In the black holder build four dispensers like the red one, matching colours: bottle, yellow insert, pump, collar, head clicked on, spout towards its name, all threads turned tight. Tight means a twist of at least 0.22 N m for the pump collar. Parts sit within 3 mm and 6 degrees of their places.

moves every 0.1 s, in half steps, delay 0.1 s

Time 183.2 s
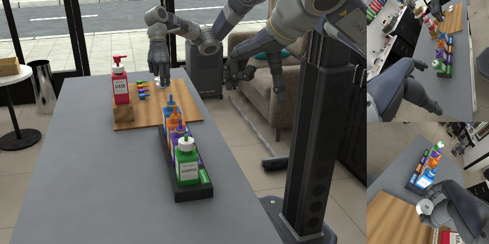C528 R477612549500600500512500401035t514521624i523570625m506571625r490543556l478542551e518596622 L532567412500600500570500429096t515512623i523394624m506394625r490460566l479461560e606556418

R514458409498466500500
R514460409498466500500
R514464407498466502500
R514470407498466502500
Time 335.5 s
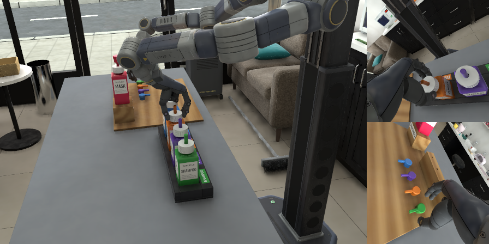C528 R440640639500600500447500415053t515513624i524581625m506581625r490540566l478539559e525578646 L488618490500600500412501452034t515478624i524429625m506429625r490457555l478458551e528550447

Le506530500
L504498498500498502500t500489498i499506499m500505499
L504496498500492502500t500499500i500501500m500501500
L502496500500480500500t500501500i500499500m500499500
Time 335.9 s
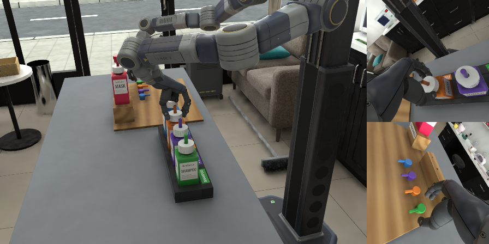C528 R440640639500600500447500415053t515513624i524581625m506581625r490540566l478539559e525578646 L488618490500600500412500452034t515478624i524429625m506429625r490457555l478458551e529554446

L502498500500464500500t500502500i500497500m500497500
L502500498500442500500t500503500i500496500m500496500e534508462
L504500498500418500500t501505500i500495500m500495500r500501502l500501501
L504500498500404500500r500502504l500502504
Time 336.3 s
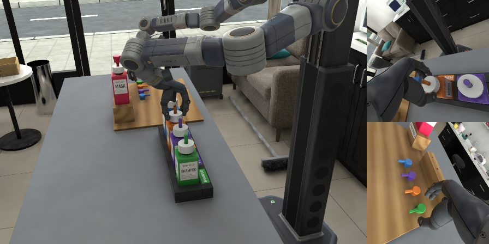C528 R440640639500600500447500415053t515513624i524581625m506581625r490540566l478539559e525578646 L488617490500600500429500430041t515481625i524425626m506425625r490457555l478458551e533555441

L504498498500398502500t500502500r500503505l501503504
L504498498500396502500i499499500r500501506l501501505e585512442
L502498500502396500500
L502498500502402500500r500499503l500500503e566486461
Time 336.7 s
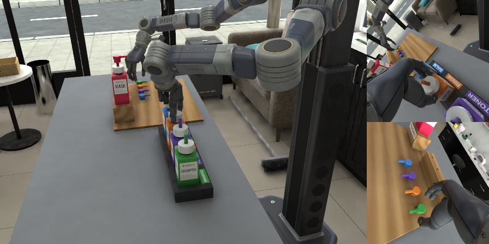C528 R440640639500600500447500415053t515513624i524581625m506581625r490540566l478539559e525578646 L488617490500600499496499400048t515485625i524422626m506422625r490460561l478461555e550559428

L502498500502412502500r500500502e546450468
L502498500500420502500r500500502l500500502e517400479
L502500498500430500500e490384498
L502500500502440500500r500501501e488418505
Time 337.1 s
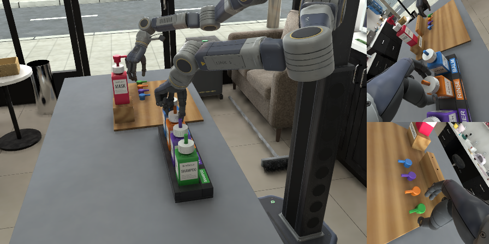C528 R440640639500600500447500415053t515513624i524581625m506581625r490540566l478539559e524578646 L488617490500600499559499420048t515485625i523422626m506422625r490459565l478461559e560548421

L502498502502446500500r500501501e490462508
L504498502502448500500
L502498500500442500500
L502500498500432500500
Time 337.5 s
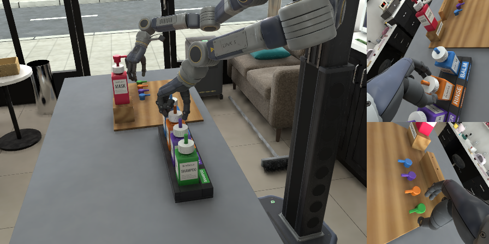C528 R440640639500600500447500415053t515513624i524581625m506581625r490540566l478539559e525579647 L488617490501600499587499451048t515485625i523422626m506422625r490460566l478461559e558536422

L500498498500424502500
L498498498500414502500
L498498500500402502500e434558543
L500498500500396500500
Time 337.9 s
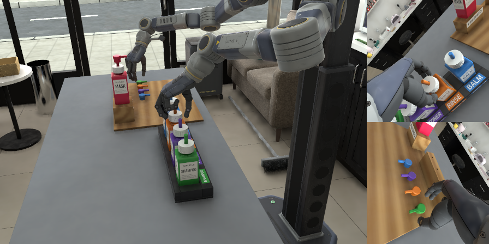C528 R440640639500600500447500415053t515513624i524581625m506581625r490540566l478539559e525579647 L488617490500600500600500504048t515485625i523422626m506422625r490460566l478461559e553549424

L502500500498396500500e416546574
L504502498498396500500
L504500498498400498500e432520575
L504502500500434498500e454494550
